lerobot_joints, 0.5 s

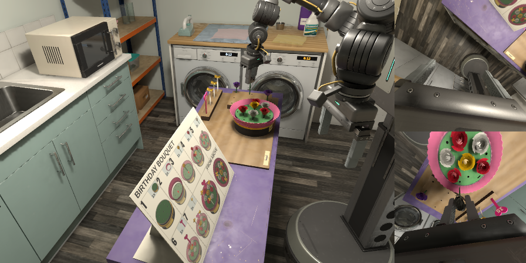R joints 121 30 -120 114 -72 14 -134, 496 -257 210, 5 -9 -99, 84 55 -1, 23. L joints -33 139 39 101 -75 37 136, 487 405 348, 0 0 -100, 0 -100 0, 110. Torso joints 803. Camera 831 872 739, -7 -82 -57, -99 11 -4
{"right_j1.pos": 120.6, "right_j2.pos": 30.4, "right_j3.pos": -120.4, "right_j4.pos": 114.2, "right_j5.pos": -71.6, "right_j6.pos": 14.4, "right_j7.pos": -134.1, "right_grip.pos": 21, "left_j1.pos": -33.0, "left_j2.pos": 139.4, "left_j3.pos": 38.7, "left_j4.pos": 101.1, "left_j5.pos": -75.1, "left_j6.pos": 37.4, "left_j7.pos": 136.3, "left_grip.pos": 100, "t1.pos": 803.0}

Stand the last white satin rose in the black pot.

{"right_j1.pos": 114.5, "right_j2.pos": 25.6, "right_j3.pos": -120.8, "right_j4.pos": 108.6, "right_j5.pos": -68.7, "right_j6.pos": 10.1, "right_j7.pos": -138.2, "right_grip.pos": 19, "left_j1.pos": -32.9, "left_j2.pos": 139.2, "left_j3.pos": 38.6, "left_j4.pos": 101.2, "left_j5.pos": -75.1, "left_j6.pos": 37.4, "left_j7.pos": 136.3, "left_grip.pos": 100, "t1.pos": 803.0}
